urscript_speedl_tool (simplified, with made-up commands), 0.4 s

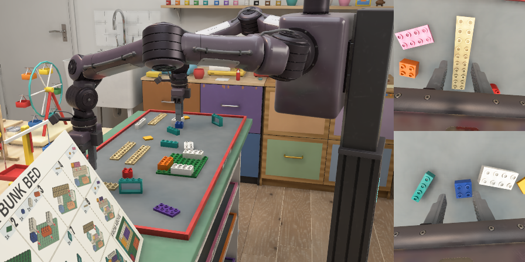R -71 470 1607, 0 100 0, 13 0 99, 44. L -307 469 1069, 0 100 0, 26 0 97, 40. Base. Camera 530, 0 32 95, 100 0 0

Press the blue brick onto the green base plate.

right: speedl(in_tool([-0.005, 0.012, 0.015, -0.01, 0.00, -0.02]), a=5)
right: rq_move(152)
left: speedl(in_tool([0.000, 0.000, 0.000, 0.00, 0.00, 0.00]), a=5)
left: rq_move(161)
set_base([0.000, 0.000, 0.000])
